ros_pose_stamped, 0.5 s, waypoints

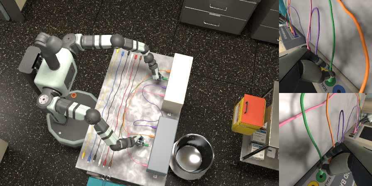R 672 -241 48, 71 -16 -69, -1 97 -23, 0, tips 13 32 105, 14 48 105, 6 37 59, -8 34 53. L 688 264 48, 70 20 -68, -5 97 24, 0, tips 13 -30 105, 14 -45 106, 6 -37 59, -8 -34 53. Base. Camera 720 -692 2026, -7 37 -92, 97 25 2
right_pose: {position: {x: 0.6720, y: -0.2406, z: 0.0482}, orientation: {x: -0.048, y: 0.917, z: -0.107, w: 0.382}}
right_gripper: {position: 0.0000}
right_thumb: {thumb_x: 0.0126, thumb_y: 0.0321, thumb_z: 0.1047}
right_index: {index_x: 0.0137, index_y: 0.0483, index_z: 0.1052}
right_middle: {middle_x: 0.0055, middle_y: 0.0369, middle_z: 0.0587}
right_ring: {ring_x: -0.0085, ring_y: 0.0338, ring_z: 0.0526}
left_pose: {position: {x: 0.6881, y: 0.2642, z: 0.0485}, orientation: {x: 0.024, y: 0.916, z: 0.121, w: 0.381}}
left_gripper: {position: 0.0000}
left_thumb: {thumb_x: 0.0129, thumb_y: -0.0295, thumb_z: 0.1054}
left_index: {index_x: 0.0137, index_y: -0.0446, index_z: 0.1058}
left_middle: {middle_x: 0.0056, middle_y: -0.0368, middle_z: 0.0590}
left_ring: {ring_x: -0.0083, ring_y: -0.0338, ring_z: 0.0526}
base: {forward: 0.0000, left: 0.0000, turn_left: 0.000}

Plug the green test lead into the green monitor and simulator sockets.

right_pose: {position: {x: 0.6767, y: -0.2423, z: 0.0504}, orientation: {x: -0.048, y: 0.917, z: -0.106, w: 0.381}}
right_gripper: {position: 0.0005}
right_thumb: {thumb_x: 0.0132, thumb_y: 0.0360, thumb_z: 0.1035}
right_index: {index_x: 0.0137, index_y: 0.0454, index_z: 0.1044}
right_middle: {middle_x: 0.0055, middle_y: 0.0368, middle_z: 0.0586}
right_ring: {ring_x: -0.0085, ring_y: 0.0338, ring_z: 0.0532}
left_pose: {position: {x: 0.6912, y: 0.2631, z: 0.0498}, orientation: {x: 0.020, y: 0.915, z: 0.123, w: 0.384}}
left_thumb: {thumb_x: 0.0130, thumb_y: -0.0382, thumb_z: 0.1031}
left_index: {index_x: 0.0145, index_y: -0.0386, index_z: 0.1040}
left_middle: {middle_x: 0.0056, middle_y: -0.0368, middle_z: 0.0594}
left_ring: {ring_x: -0.0084, ring_y: -0.0338, ring_z: 0.0525}
